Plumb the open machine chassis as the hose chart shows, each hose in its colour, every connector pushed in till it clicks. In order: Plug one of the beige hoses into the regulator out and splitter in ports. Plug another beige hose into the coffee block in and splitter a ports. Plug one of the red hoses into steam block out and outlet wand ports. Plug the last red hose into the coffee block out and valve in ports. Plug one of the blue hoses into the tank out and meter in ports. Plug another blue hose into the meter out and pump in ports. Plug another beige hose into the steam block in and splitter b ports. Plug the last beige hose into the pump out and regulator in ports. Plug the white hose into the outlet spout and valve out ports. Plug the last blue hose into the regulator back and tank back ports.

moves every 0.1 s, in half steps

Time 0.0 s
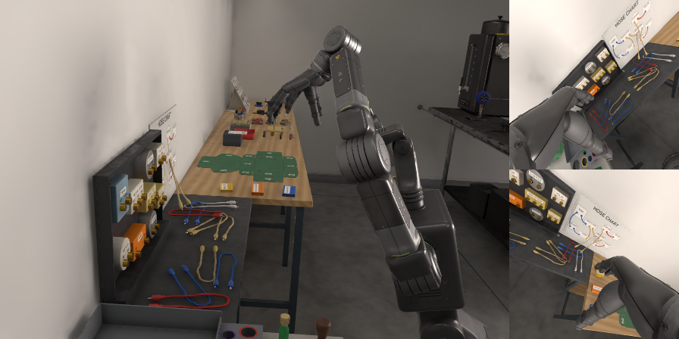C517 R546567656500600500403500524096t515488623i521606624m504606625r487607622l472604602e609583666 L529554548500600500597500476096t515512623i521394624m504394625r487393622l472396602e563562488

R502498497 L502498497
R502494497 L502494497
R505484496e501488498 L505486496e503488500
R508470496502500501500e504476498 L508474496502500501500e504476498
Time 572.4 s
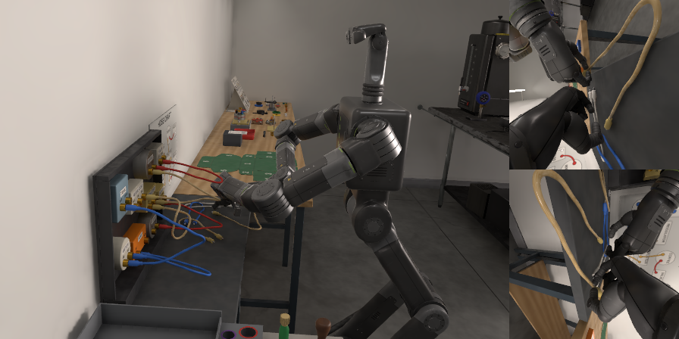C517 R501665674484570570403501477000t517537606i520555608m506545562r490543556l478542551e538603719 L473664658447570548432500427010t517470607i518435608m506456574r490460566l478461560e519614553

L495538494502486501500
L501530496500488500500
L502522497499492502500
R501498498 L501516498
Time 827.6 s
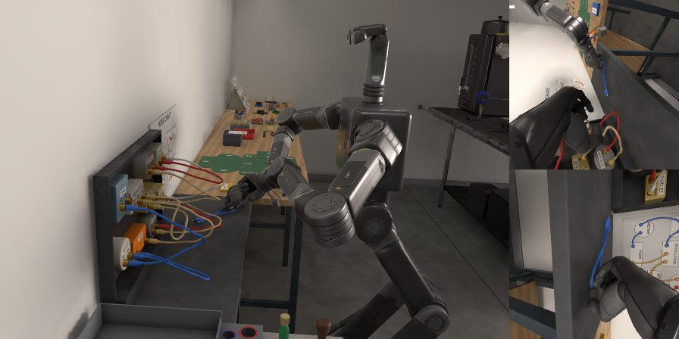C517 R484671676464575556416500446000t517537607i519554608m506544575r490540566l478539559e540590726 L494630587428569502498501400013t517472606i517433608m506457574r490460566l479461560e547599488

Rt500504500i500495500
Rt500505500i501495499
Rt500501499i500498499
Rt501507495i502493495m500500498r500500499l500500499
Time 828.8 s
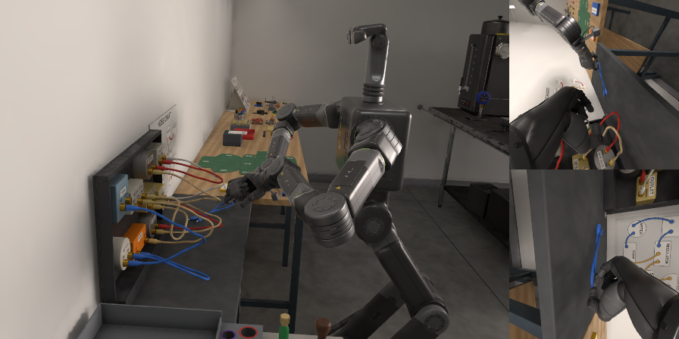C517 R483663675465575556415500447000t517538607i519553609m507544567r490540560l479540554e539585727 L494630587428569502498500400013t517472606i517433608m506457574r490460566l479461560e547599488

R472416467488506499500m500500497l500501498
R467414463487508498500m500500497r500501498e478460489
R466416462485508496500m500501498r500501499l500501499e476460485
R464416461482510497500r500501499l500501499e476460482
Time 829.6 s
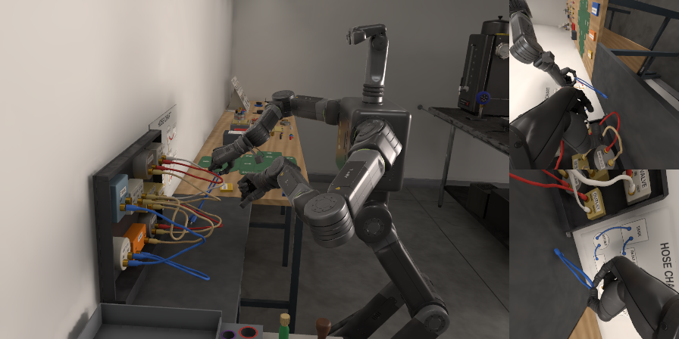C517 R469629659473587541410492458000t517538607i519553609m507545563r490542556l478542551e531570721 L493630587428569502498500400013t517472606i517433608m506457574r490460566l479461560e547599488

R465424459487506500500
R467432463492504501500e477468473
R473446470494502501500e481470476
R482460477
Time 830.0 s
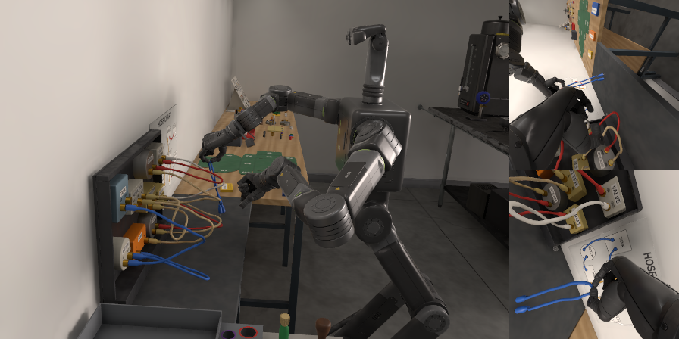C517 R462616651474590536408489462000t517538607i519553609m507545563r490543556l478542551e526564716 L493631587428569502498500400013t517472606i517433608m506457574r490460566l479461560e547599488

R491474486
R496486495
hold
hold
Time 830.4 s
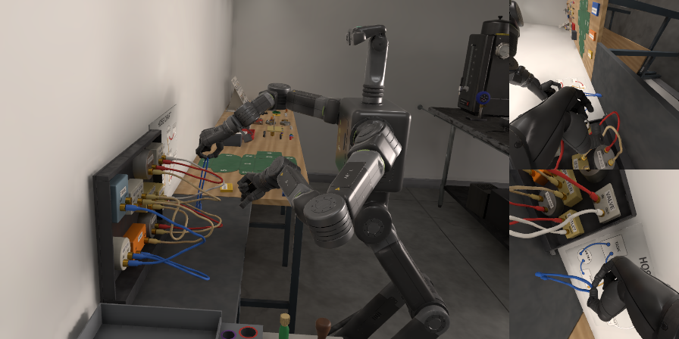C517 R460613649474590536408489462000t517538607i519553609m507545563r490543556l478542551e525563714 L493630587428569502498501400013t517472606i517433608m506457574r490460566l479461560e547599488

hold
hold
hold
R503498502
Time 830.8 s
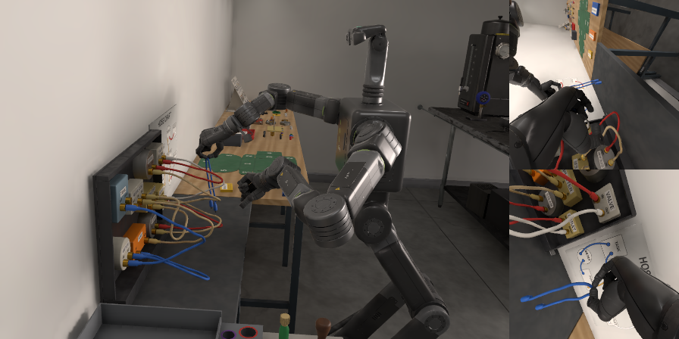C517 R460613649474590536408489462000t517538607i519553609m507545563r490543556l478542551e525563714 L493630587428569502498500400013t517472606i517433608m506457574r490460566l479461560e547599488

hold
hold
R503498500
hold
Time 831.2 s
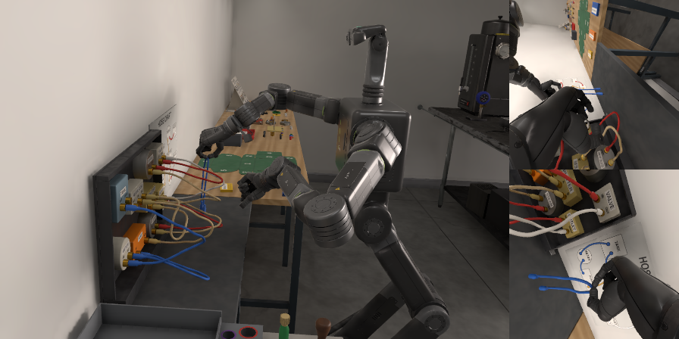C517 R460613649474590536408489462000t517538607i519553609m507545563r490543556l478542551e525563714 L493631587428569502498500400013t517472606i517433608m506457574r490460566l479461560e547599488

hold
hold
hold
hold
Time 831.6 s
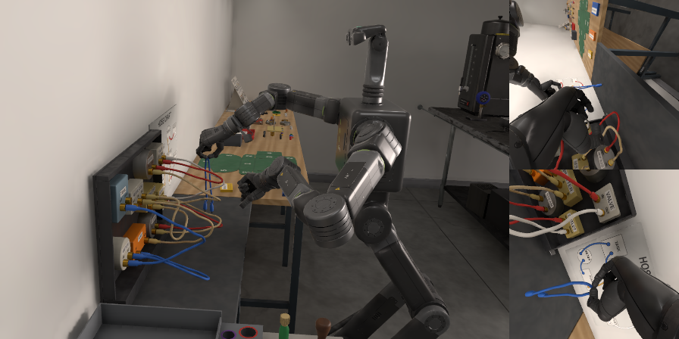C517 R460613649474590536408489462000t517538607i519553609m507545563r490543556l478542551e525563714 L493631587428569502498500400013t517472606i517433608m506457574r490460566l479461560e547599488

hold
hold
hold
hold
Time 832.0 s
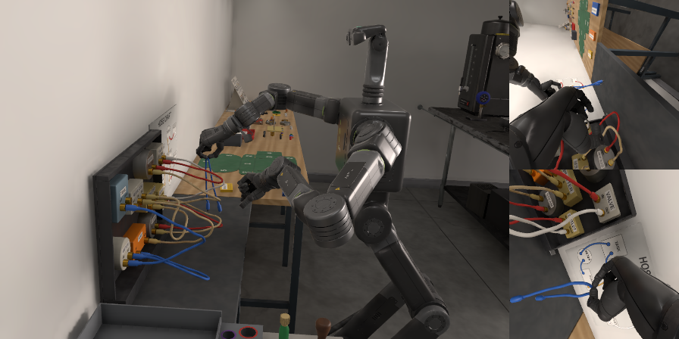C517 R460613649474590536408489462000t517538607i519553609m507545563r490543556l478542551e525563714 L493631587428569502498500400013t517472606i517433608m506457574r490460566l479461560e547599488

hold
hold
hold
hold
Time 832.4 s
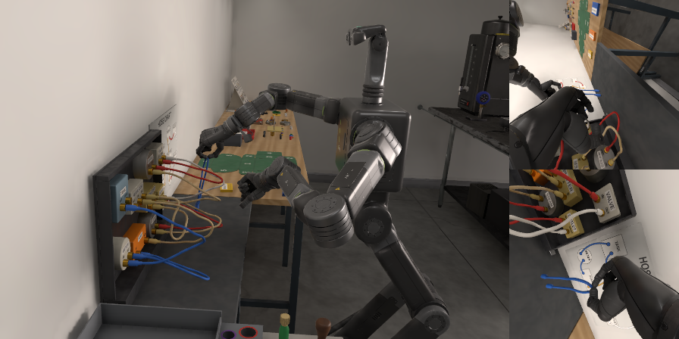C517 R460613649474590536408489462000t517538607i519553609m507545563r490543556l478542551e525563714 L493631587428569502498501400013t517472606i517433608m506457574r490460566l479461560e547599488

hold
hold
hold
hold
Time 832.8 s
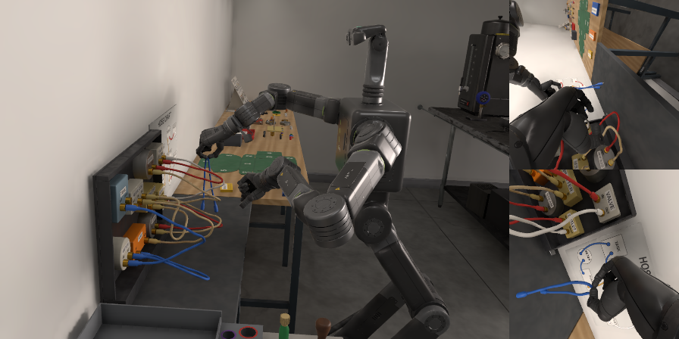C517 R460613649474590536408489462000t517538607i519553609m507545563r490543556l478542551e525563714 L493631587428569502498501400013t517472606i517433608m506457574r490460566l479461560e547599488

hold
hold
hold
hold
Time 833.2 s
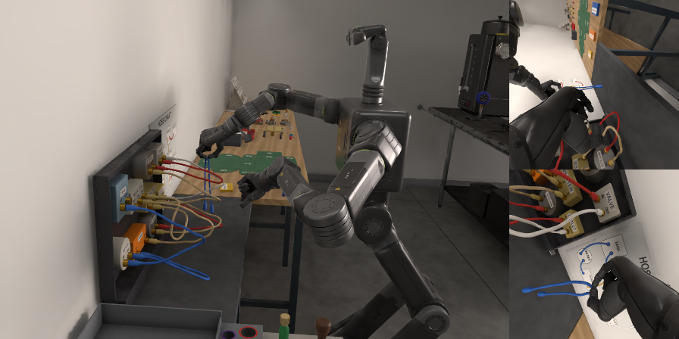C517 R460613649474590536408489462000t517538607i519553609m507545563r490543556l478542551e525563714 L493631587428569502498500400013t517472606i517433608m506457574r490460566l479461560e547599488

hold
hold
hold
hold
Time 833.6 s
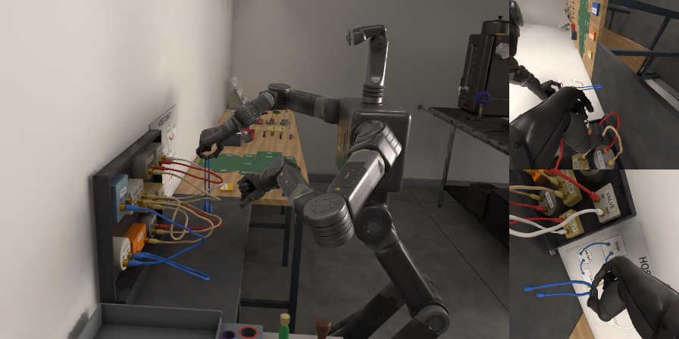C517 R460613649474590536408489462000t517538607i519553609m507545563r490543556l478542551e525563714 L493631587428569502498500400013t517472606i517433608m506457574r490460566l479461560e547599488

hold
hold
hold
R500498500
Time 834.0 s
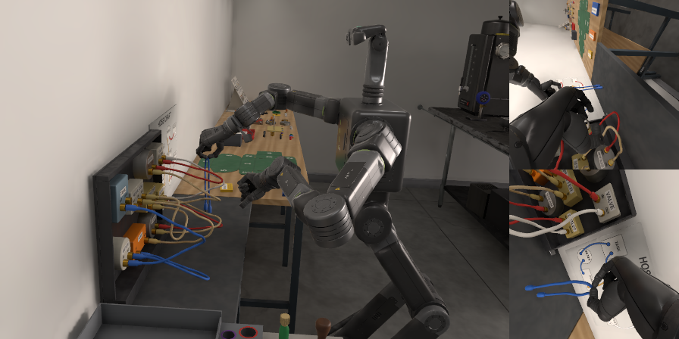C517 R460613649474590536408489462000t517538607i519553609m507545563r490543556l478542551e525563714 L493631587428569502498500400013t517472606i517433608m506457574r490460566l479461560e547599488

R491498498496500499500
R480498493491502498500
R476498492483504500500
R477500491476506502500
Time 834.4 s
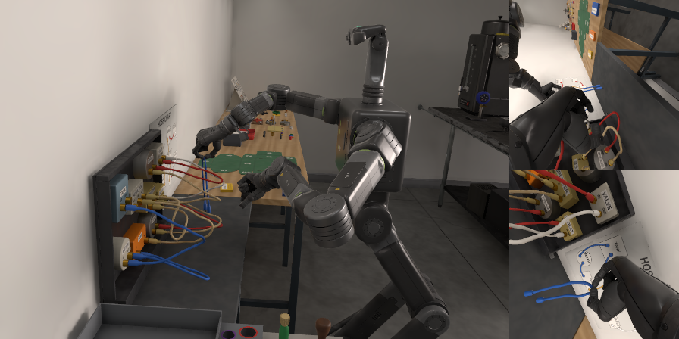C517 R457613647475592531408487464000t517538607i519553609m507545563r490543556l478542551e525564714 L493630587428569502498501400013t517472606i517433608m506457574r490460566l479461560e547599488

R480500493470508503500
R482500494469506502500
R481500496469506502500
R482502494468506503500
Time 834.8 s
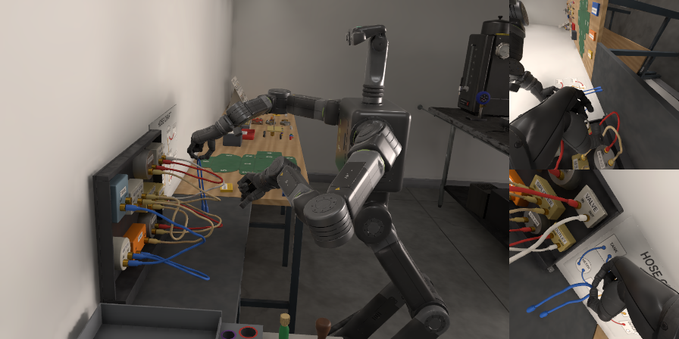C517 R452614645475596512406480472000t517538607i519553609m507545563r490543556l478542551e526568716 L493630587428569502498501400013t517472606i517433608m506457574r490460566l479461560e547599488

R482504491466506505500e512522514
R485508494469504505500
R496518492472502504500
R514530495478502503500
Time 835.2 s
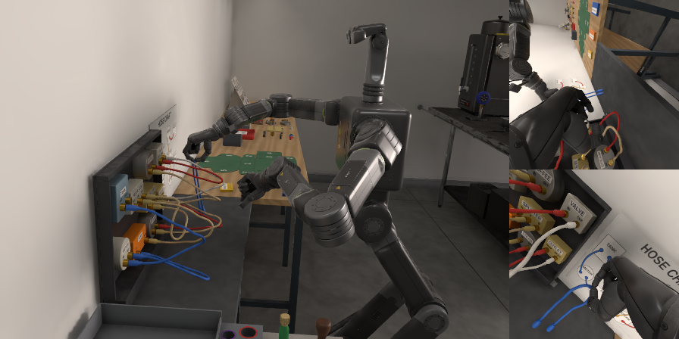C517 R449616643473596491406472480000t517538607i519553609m507545563r490543556l478542551e529574719 L493631587428569502498500400013t517472606i517433608m506457574r490460566l479461560e547599488

R546528499488502503500
R575522503
R590526507499500502500e538516536
R588532508t501509495i502491495e538514533
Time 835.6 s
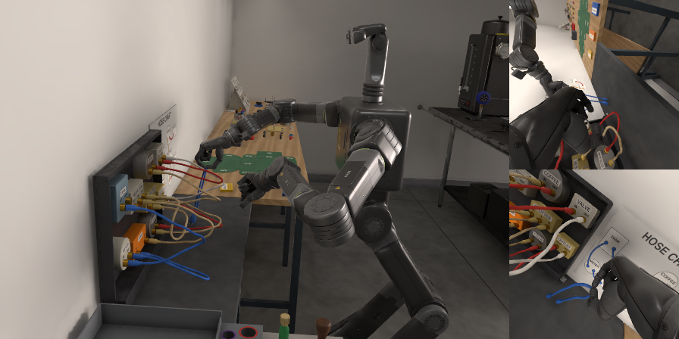C517 R462622643471595486407469483000t517538607i519553609m507545563r490543556l478542551e535579725 L493631587428569502498501400013t517472606i517433608m506457574r490460566l479461560e547599488

R584540508t501508495i502492495
R578546506501500496500
R574556505502500491500
R569560504502500487500
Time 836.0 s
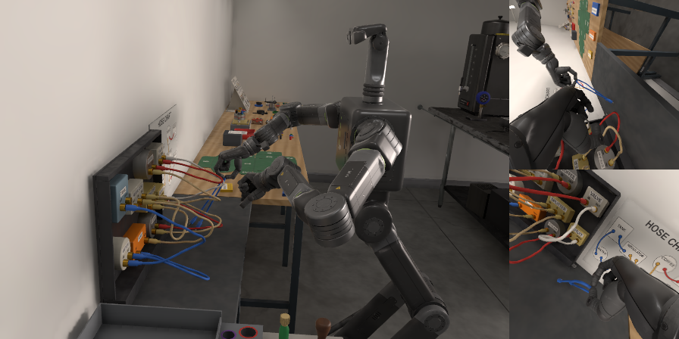C517 R478632644473595486406471483000t519538607i521553609m507545563r490543556l478542551e542584729 L494630587428569502498500400013t517472606i517433608m506457574r490460566l479461560e547599488

R564564505503500482500
R559570504504500481500e510518503
R552576504504500481500e506518499
R543580502504500478500
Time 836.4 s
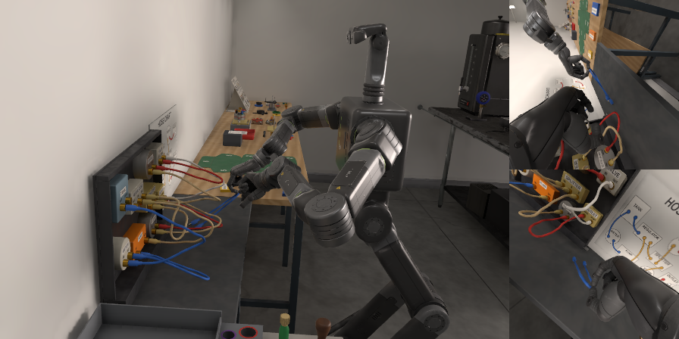C517 R491646645485598489403484482000t519538607i521553609m507545563r490543556l478542551e545588730 L494630587428569502498500400013t517472606i517433608m506457574r490460566l479461560e547599488

R535584503504500478500
R529584501504498478500
R520576500504498485500
R512566501502500491500e495524486
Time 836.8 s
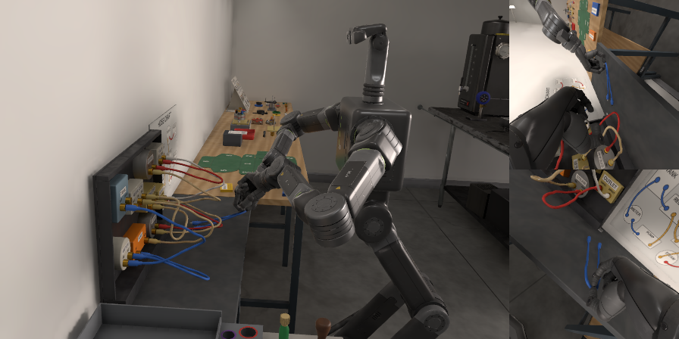C517 R497664646500600491402498481000t519538607i521553609m507545563r490543556l478542551e544595728 L494630587428569502498500400013t517472606i517433608m506457574r490460566l479461560e547599488

R507552500501500496500
R503538502
R502520501
hold
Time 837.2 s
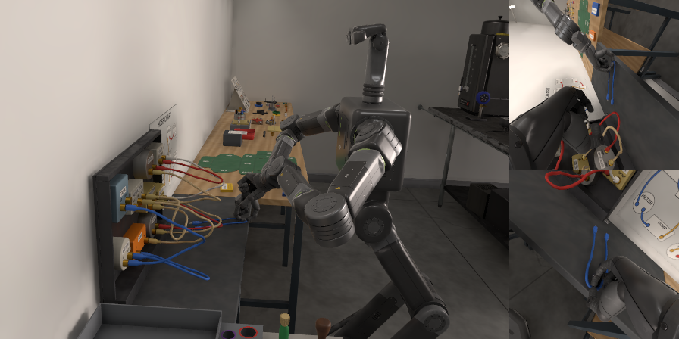C517 R498672646502600492402500481000t519538607i521553608m507545563r490543556l478542551e544598726 L494630587428569502498500400013t517472606i517433608m506457574r490460566l479461560e547599488

hold
hold
hold
Rt500507496i499493496m500500501r499500501l500500501 Lt500499500i500502499
Rt499501498i498500498m500499505r500499502l501498504 Lt500494498i501506497m500500498r500500498l500499498
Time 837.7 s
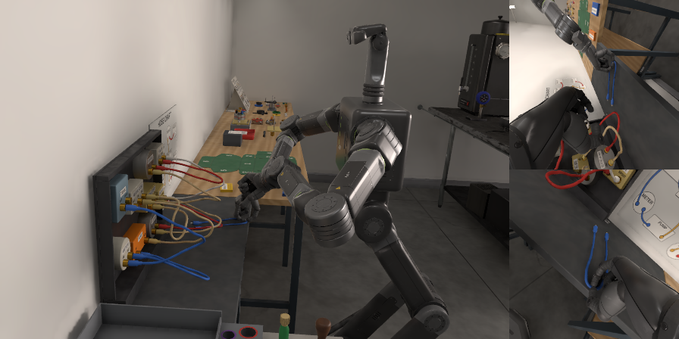C517 R498672646502600492402500481000t518538607i521553608m507545563r490543556l478542551e544598726 L494630587428569502498500400012t517472606i517433608m506457574r490460566l479461560e547599488

Rt499494499i498509499m500501507r500498505l501498506 Lt500498499i500502499m499500500r499500500l501500500
Rt500492500i498511500m500499509r500498508l501498506 Lt501494498i501506498m500500498r500500498l501500499
Ri498510501 Lt500501501i500500501m500500501r500500501l500500501
Rt500496500m500499504r500499505l501499503 Lt501497499i501505499m500500499r500500499l500500499
